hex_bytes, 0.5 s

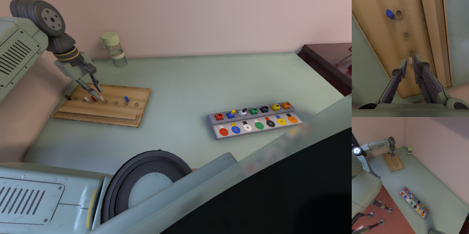R -337 357 362, -1 100 0, -44 0 -90, 18. Base. Head -27 57. Camera 428, 0 84 54, 100 0 0

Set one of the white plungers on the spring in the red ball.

80B8009228128057F4D99800800800800800
